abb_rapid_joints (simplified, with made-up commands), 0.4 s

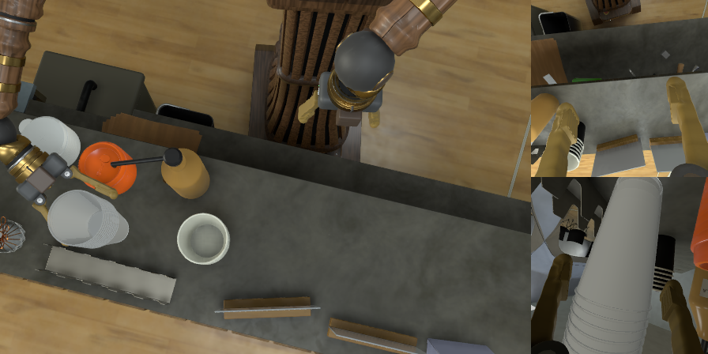R joints 105 56 34 52 21 -60 -108, 611 -452 115, 56 70 -44, -78 63 0, 100. L joints 150 -10 39 88 -14 -63 45, 430 -23 240, 0 0 -100, 0 100 0, 100. Torso joints 613. Camera 691 -127 1015, -19 -1 -98, -7 100 0
T_ROB_R: MoveAbsJ [104.9,55.6,34.1,51.9,21.0,-60.0,-107.8], v10, fine, tool0;
T_ROB_R: g_MoveTo 100.0;
T_ROB_L: MoveAbsJ [149.5,-9.8,38.6,87.6,-14.0,-62.6,44.6], v10, fine, tool0;
T_ROB_L: g_MoveTo 100.0;
Set_torso [613.3];

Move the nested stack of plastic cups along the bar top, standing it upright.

T_ROB_R: MoveAbsJ [93.4,53.9,43.0,46.1,30.4,-64.1,-115.3], v150, fine, tool0;
